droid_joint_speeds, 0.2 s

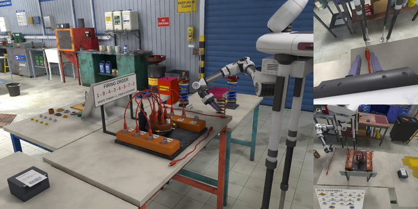R joints 50 103 -113 100 129 -107 32, 580 -67 62, -76 -12 -64, -18 98 3, 28. Torso joints 621. Base. Camera -292 1429 662, 67 -68 -31, -72 -69 -4

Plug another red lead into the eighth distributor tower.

[-0.02, -0.05, -0.08, 0.00, -0.04, 0.00, 0.06, 0.75, 0.000, 0.000, 0.000, 0.00]
